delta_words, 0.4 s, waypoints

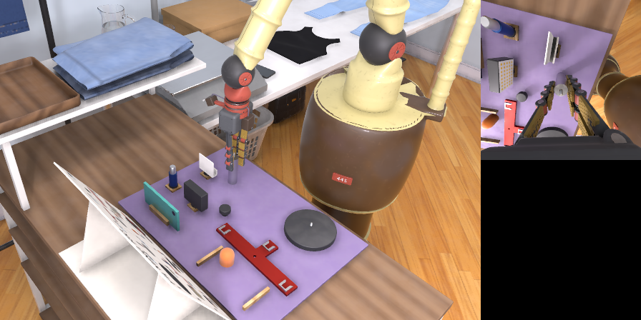R 24 835 1039, 0 100 0, 53 0 85, 25. Camera 1741, 3 62 78, 100 -5 0

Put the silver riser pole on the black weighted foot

R left 1 up 57 tipaway 0 close 9
